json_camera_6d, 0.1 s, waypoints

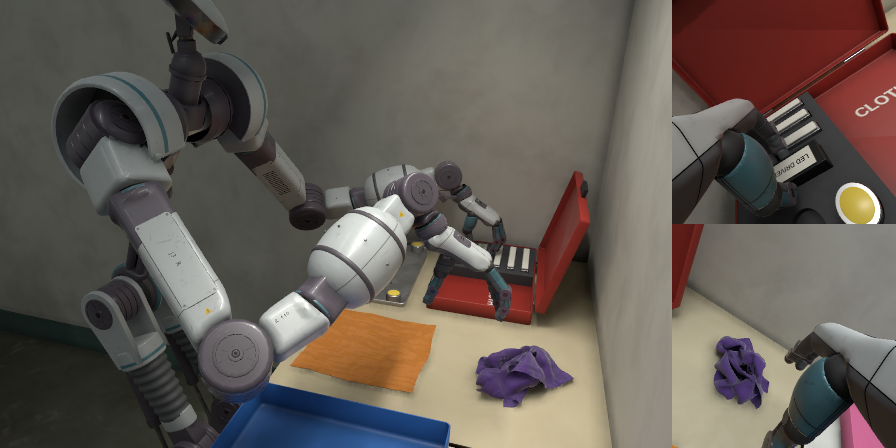R 259 159 1167, 0 92 38, 94 12 -31, 119, tips 21 -14 152, 30 130 154, 6 130 155. L 447 77 1769, 3 93 37, -94 -10 32, 30, tips 21 -32 153, 30 -82 154, 6 -83 154. Base. Camera 802, 0 -92 -38
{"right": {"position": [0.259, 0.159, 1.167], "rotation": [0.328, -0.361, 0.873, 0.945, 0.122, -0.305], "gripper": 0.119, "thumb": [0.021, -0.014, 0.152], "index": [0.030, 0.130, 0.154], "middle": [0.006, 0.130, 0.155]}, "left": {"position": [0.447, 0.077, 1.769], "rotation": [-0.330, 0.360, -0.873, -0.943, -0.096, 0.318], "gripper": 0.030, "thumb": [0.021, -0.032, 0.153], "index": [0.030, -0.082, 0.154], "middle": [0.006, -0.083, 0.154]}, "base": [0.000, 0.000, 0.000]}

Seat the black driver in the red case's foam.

{"right": {"position": [0.260, 0.159, 1.168], "rotation": [0.328, -0.361, 0.873, 0.945, 0.122, -0.305], "gripper": 0.119, "thumb": [0.021, -0.014, 0.152], "index": [0.030, 0.130, 0.154], "middle": [0.006, 0.130, 0.155]}, "left": {"position": [0.447, 0.077, 1.769], "rotation": [-0.323, 0.365, -0.873, -0.946, -0.094, 0.311], "gripper": 0.016, "thumb": [0.023, -0.053, 0.148], "index": [0.030, -0.069, 0.151], "middle": [0.006, -0.076, 0.152]}, "base": [0.000, 0.000, -0.001]}
